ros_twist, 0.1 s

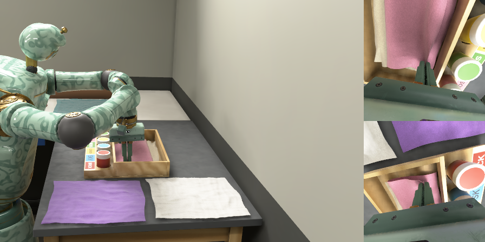R 501 -230 38, 5 0 -100, -100 0 -5, 3. L 495 -34 38, 4 0 -100, -100 1 -4, 3. Base. Camera 396 -1543 585, 20 93 -29, 98 -19 6

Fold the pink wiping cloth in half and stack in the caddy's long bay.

right_twist: {linear: {x: -0.005, y: 0.000, z: -0.009}, angular: {x: 0.00, y: 0.00, z: 0.00}}
right_gripper: {position: 0.014}
left_twist: {linear: {x: -0.005, y: -0.009, z: 0.002}, angular: {x: 0.00, y: 0.00, z: 0.00}}
left_gripper: {position: 0.014}
cmd_vel: {linear: {x: 0.000, y: 0.000}, angular: {z: 0.00}}
